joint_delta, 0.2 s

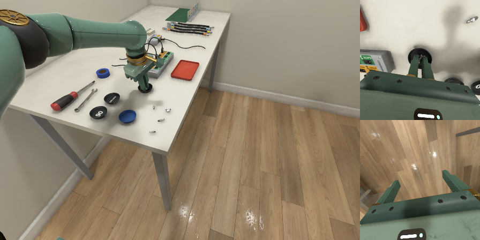R joints 112 54 -74 86 -145 145 155, 564 -355 208, 0 0 -100, 0 100 0, 110. L joints -64 143 55 57 130 -76 116, 684 382 20, 13 4 -99, -98 18 -12, 10. Torso joints 184. Camera 213 30 434, 63 26 -74, 38 -92 0

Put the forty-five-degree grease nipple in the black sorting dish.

L498502501496501500498510
